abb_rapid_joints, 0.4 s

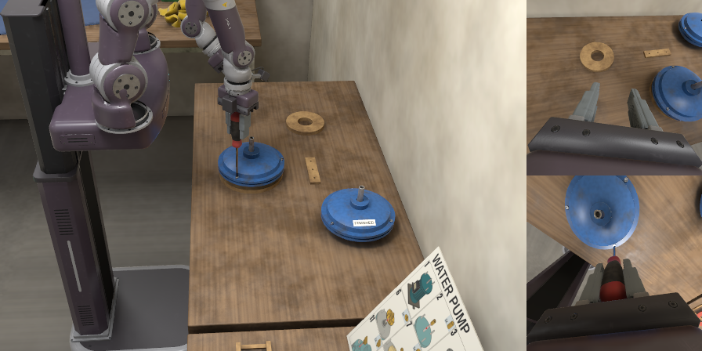R joints -24 11 37 113 0 20 154, 328 -71 198, -1 0 -100, 76 -65 0, 31. L joints 37 24 46 124 133 55 -15, 368 250 170, 68 -25 -69, -34 -94 0, 48. Torso joints 806. Base. Camera 261 -1403 1080, 8 79 -61, 100 -9 2
T_ROB_R: MoveAbsJ [-23.7,10.9,36.8,113.0,-0.1,19.6,154.0], vmax, fine, tool0;
T_ROB_R: g_MoveTo 30.9;
T_ROB_L: MoveAbsJ [36.6,23.8,46.0,124.2,132.7,54.8,-14.6], vmax, fine, tool0;
T_ROB_L: g_MoveTo 48.4;
Set_torso [805.6];
Set_base [0.0,0.0,0.0];

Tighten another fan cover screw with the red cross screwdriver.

T_ROB_R: MoveAbsJ [-24.2,10.8,36.7,113.3,0.3,19.6,104.7], vmax, fine, tool0;
T_ROB_R: g_MoveTo 1.4;
Set_base [0.1,0.0,0.0];
